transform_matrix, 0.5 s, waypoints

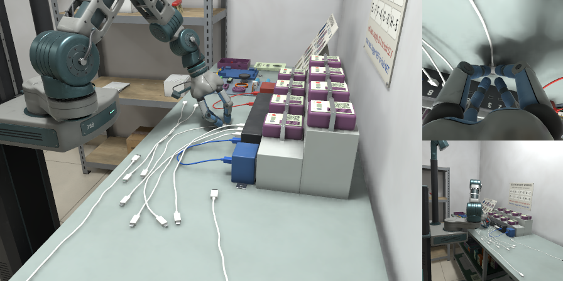R 470 255 828, 44 2 -90, 36 91 20, 18, tips 0 -18 157, 20 0 157, 0 19 158, -18 0 158. Base. Camera 743 -795 1276, -26 86 -44, 96 28 -1
matrix: -0.823 0.356 0.442 0.470 0.408 0.913 0.024 0.255 -0.395 0.200 -0.897 0.828; gripper: 0.018; thumb: 0.000 -0.018 0.157; index: 0.020 0.000 0.157; middle: 0.000 0.019 0.158; ring: -0.018 0.000 0.158
base: 0.000 0.000 0.000

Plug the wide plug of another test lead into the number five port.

gripper: 0.007; thumb: 0.000 -0.016 0.157; index: 0.018 0.000 0.157; middle: 0.000 0.009 0.158; ring: -0.008 0.000 0.158
base: 0.000 0.000 -0.001
